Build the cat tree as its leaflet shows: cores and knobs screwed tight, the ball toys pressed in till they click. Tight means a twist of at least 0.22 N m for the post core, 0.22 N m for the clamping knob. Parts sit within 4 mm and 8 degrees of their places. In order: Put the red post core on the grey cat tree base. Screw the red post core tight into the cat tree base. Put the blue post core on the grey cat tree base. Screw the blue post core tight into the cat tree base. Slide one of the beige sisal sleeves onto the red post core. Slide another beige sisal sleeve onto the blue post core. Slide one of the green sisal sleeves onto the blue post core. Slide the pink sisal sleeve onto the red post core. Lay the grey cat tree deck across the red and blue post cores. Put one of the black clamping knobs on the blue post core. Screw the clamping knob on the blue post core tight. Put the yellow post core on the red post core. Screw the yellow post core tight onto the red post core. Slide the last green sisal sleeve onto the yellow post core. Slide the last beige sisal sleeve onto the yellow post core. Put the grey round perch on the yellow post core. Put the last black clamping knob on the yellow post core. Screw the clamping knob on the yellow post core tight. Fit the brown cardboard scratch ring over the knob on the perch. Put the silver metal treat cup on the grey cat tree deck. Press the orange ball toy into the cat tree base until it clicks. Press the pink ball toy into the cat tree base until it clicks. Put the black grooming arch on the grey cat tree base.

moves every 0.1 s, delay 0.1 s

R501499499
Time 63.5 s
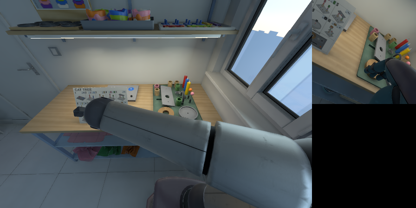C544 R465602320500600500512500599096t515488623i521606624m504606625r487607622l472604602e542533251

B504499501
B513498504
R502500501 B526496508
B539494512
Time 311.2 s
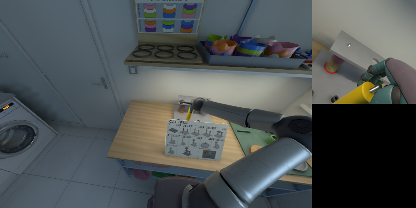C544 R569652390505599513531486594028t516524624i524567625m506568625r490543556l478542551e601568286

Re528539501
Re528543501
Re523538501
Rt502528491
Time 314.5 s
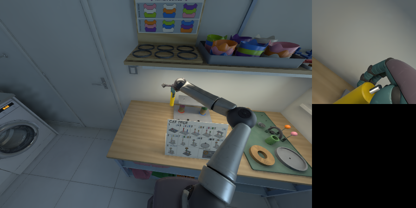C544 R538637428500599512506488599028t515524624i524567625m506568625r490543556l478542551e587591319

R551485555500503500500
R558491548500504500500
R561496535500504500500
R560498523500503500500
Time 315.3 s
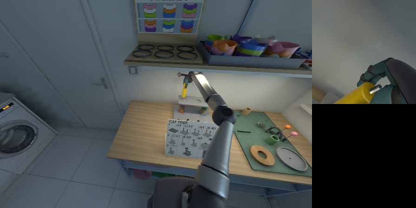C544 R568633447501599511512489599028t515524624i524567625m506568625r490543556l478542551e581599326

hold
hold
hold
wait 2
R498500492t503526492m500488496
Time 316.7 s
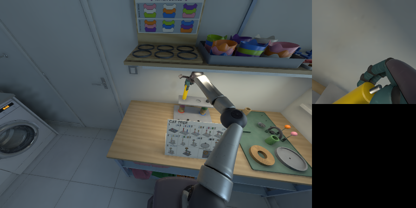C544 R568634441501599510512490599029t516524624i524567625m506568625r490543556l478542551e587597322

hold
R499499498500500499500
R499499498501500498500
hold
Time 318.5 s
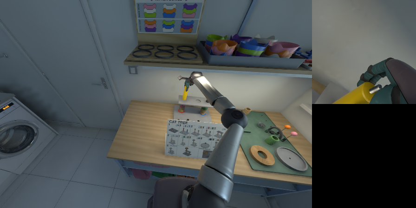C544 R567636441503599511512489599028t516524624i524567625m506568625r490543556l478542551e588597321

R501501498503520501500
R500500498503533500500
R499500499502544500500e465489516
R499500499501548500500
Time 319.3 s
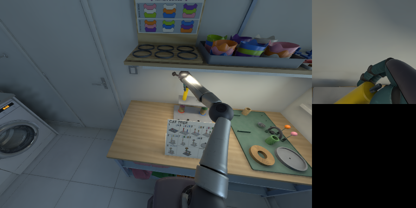C544 R568637441510599510572486568030t515524624i524568625m506569625r490543556l478542551e570593330

R502497497500507500500t501495500i500505500m500504500
R508490489t501493500i500508500m500507500r500500503l500498504
R515482483t500495500m500505500r500499504l500499503
R521483488500495500500t500498500i500503500m500502500r500498507l501498506
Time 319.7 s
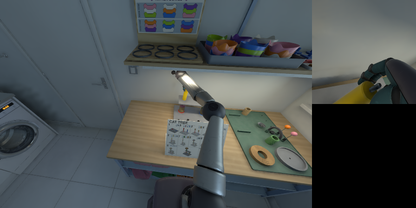C544 R569636439511599509578486561043t516518624i524575625m506576625r490542558l478540553e570592329

R521489501500489500500i499500500r500499504l501500503
R508495515500485500500r500501503l500500503
R493498523500483500500r500500502l500500502
R478499525500482500500r500500502
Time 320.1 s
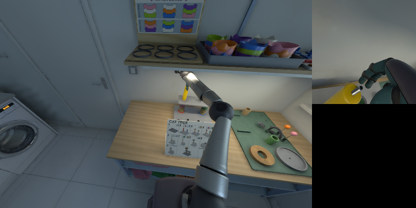C544 R573633440510599510571486569045t515516624i524576625m506576625r490542563l478540557e572592328

R470499522501482500500
R466500512501482500500t507507500r500499501l501500501
R468500499501482500500t508511500r500499501
R478500482501482500500
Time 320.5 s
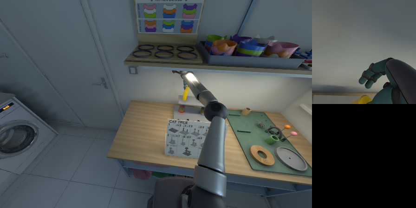C544 R565633446508599511556486582046t515516624i523576625m506576625r490541565l479539559e570593330

R490499470501482500500t500501500r500499502
R508499468500482500500t499499500
R522500473500482501500
R533500480500482501500t499499500
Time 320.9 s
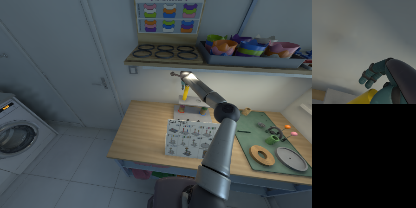C544 R562632439506599513539485591045t516518624i523576625m507579626r490540566l479540559e583590321

R541500486500482500500m498494499
R539500497499482500500m498489498
R533499510499483500500m498489498r500501500
R518499521500488501500i498490499m500497499
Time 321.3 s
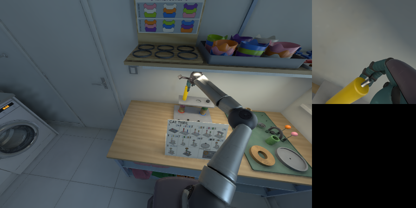C544 R572632436503599514520486597046t515518624i524581626m506576625r490540567l479540559e592593316

R502501527i500496499m500501500
R485501522i501500500m501503501
R473500514i500502501
R466499507
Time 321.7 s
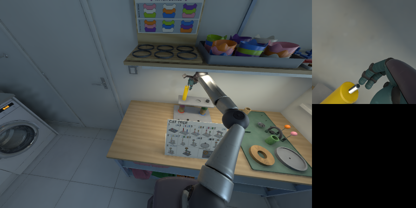C544 R573633444501599514512486598043t514517624i524575625m506576625r490540567l479540559e586597322

R462499503
R463499495t508504501
R468500487t511509501e503495497
R485500477t507509500
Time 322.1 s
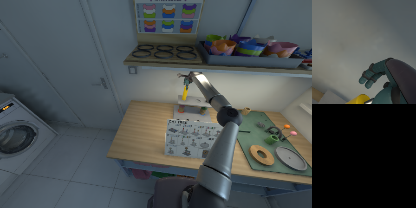C544 R562633445501599514512486598048t514514624i523577626m507576625r490541566l479540559e583596324

R501500471500500500500t501502500
R517499475t498499500r500499500
R528500483
R534500490
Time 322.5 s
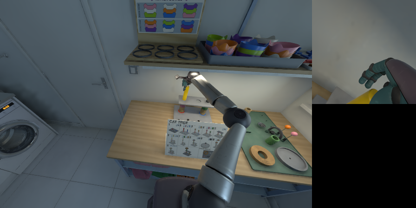C544 R562632437502599514511486598045t516518625i523577626m507579626r490540567l479540559e591594318

R540500494m498494499
R537500502m497489498
R530499510i499493499m498489498
R516499520i499490499m500497500
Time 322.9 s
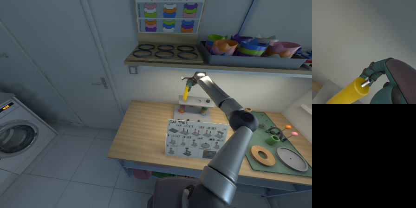C544 R573633436502599514511486598047t515517625i524581626m506576625r490540566l479540559e594595316

R500500526i500497499m500501500
R484501522
R473500514i500501500m500502500
R466499507
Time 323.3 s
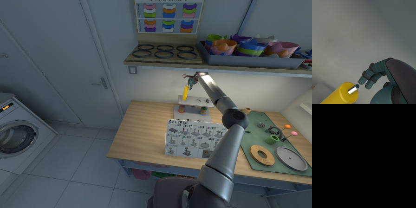C544 R573633444501599514512486598044t515517625i524575625m506575625r490540566l479540559e586598322

R462498503
R463499495t508504500
R468500487t511510500
R485500477t507509499
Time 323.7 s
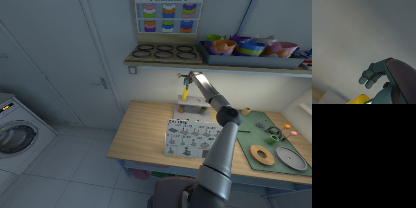C544 R563633445502599514511486598047t514514624i524576625m506576625r490540566l479540559e583596324

R500500471t500502500
R516499475
R528500482r500501500
R534500490t499499500
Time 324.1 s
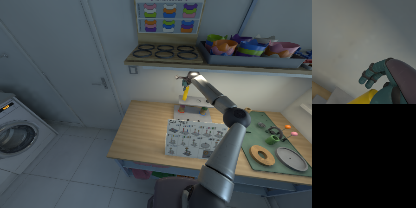C544 R562633437502599514511486598045t516518624i524576625m507579626r490540566l479540559e590593318

R540500494
R538500502m498489499
R531499510m499489498
R516499520i498490499m500497499
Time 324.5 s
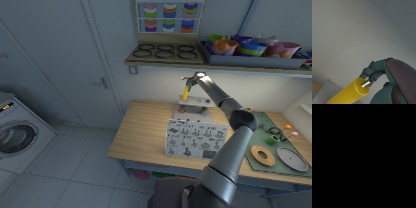C544 R573633436502599514511486598047t515517624i525581625m506576625r490541566l479540559e594595316

R500500526i499497500m500501500
R483501522
R473500514i500501500
R466499507
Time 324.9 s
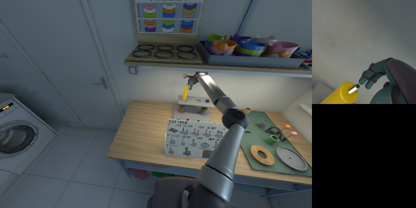C544 R573633444501599514512486598044t515517624i523575625m506576625r490541566l479540559e586597322

R462498503
R463499495t508505500
R469500487t510510501
R485500477t506509500e518492485
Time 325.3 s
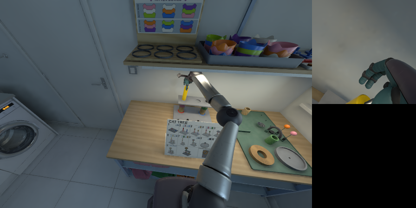C544 R563633445501599514511486598047t514514624i523576625m506576625r490541566l479540559e583595324

R500500471t500502500r500499500
R516499475t498499500
R527500483
R534500490
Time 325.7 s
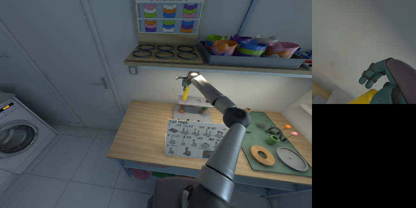C544 R562633437502599514511486598044t516518624i523576625m507579626r490540566l479540559e591594318

R540500493
R538500501m498490499
R532499509m499489499
R520499511i498490500m500497500
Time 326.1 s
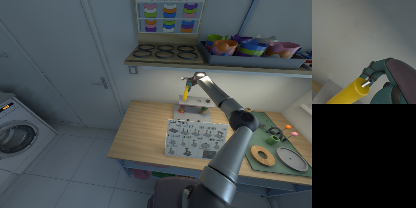C544 R573633436502599514511486598046t515518624i524581625m506576625r490540566l479540559e594595316

Ri500497500m500501500
hold
Ri500501500
hold
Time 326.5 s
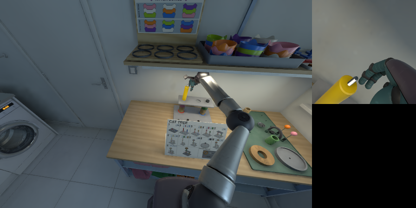C544 R576633439501599514512486598043t515517624i524575625m506576625r490540566l479540559e592597318

hold
R496499508
R491499516500501500500
R481500518
R471500513
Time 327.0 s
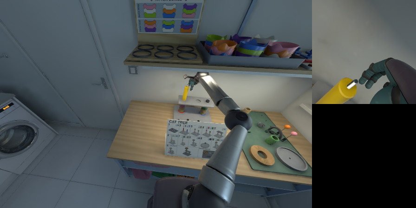C544 R575633443501599514512486598044t515518624i523576625m506576625r490540566l479540559e587597322

R465500507
R462499503
R463499496t509504500
R468500487t512510501
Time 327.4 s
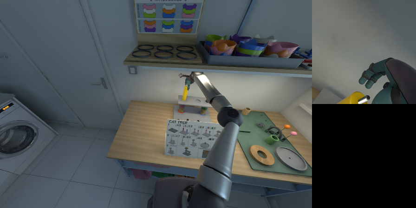C544 R566633445502599513512486598053t508508624i523576625m506576625r490540566l479540559e582597325

R485500477t507510500
R500500471t501502500
R517499475t498499500
R527500483
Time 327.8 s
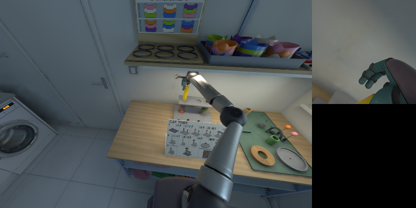C544 R561633439502599514512486598042t517519624i523576625m506576625r490540566l479540559e589593319

R534500490
R540500493
R537499501m499490498
R530499510m499490498
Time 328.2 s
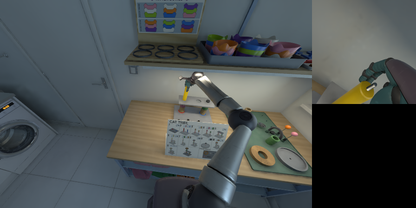C544 R570633436502599514512486598050t516518624i525584626m506580626r490540566l479540559e594594315

R516499519i498491500m500497500
R500500524m500501501
R484501520i500499500
R473500513i501501500
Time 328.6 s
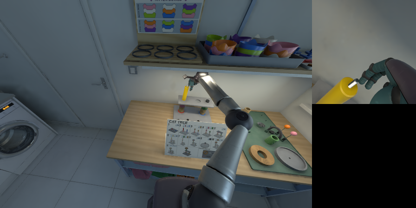C544 R575633442501599514512486598043t515517624i523575626m506575625r490540566l479540559e588597321

R466499506
R462499503i500501500
R463499496t507504500
R469500489t509508500
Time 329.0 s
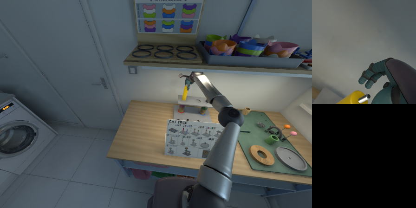C544 R565633445502599513512486598051t510510624i524576625m506576626r490540566l479540559e583596324

R486500480t505507500e514493488
R501500474t500501500e522494483
R516499477e523498484
R528500484500500500500
